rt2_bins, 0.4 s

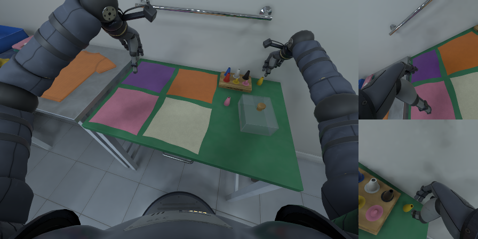R 743 -476 845, 0 0 -100, 95 -31 0, 29, tips 14 25 125, 23 68 125, 6 69 125, -10 41 66, -21 39 60. L 600 146 995, 0 0 -100, -100 0 0, 96, tips 15 12 123, 21 -106 124, 4 -106 125, -13 -107 122, -28 -104 102. Base. Head -1 54. Camera 123 -2 1270, 59 -1 -81, -2 -100 0

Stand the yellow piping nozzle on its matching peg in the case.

0 129 126 99 128 128 128 179 128 128 128 128 128 128 128 128 128 128 128 128 128 128 128 128 128 128 128 128 128 0 128 128 128 128 128 128 128 128 128 128 128 128 128 128 128 128 128 128 128 128
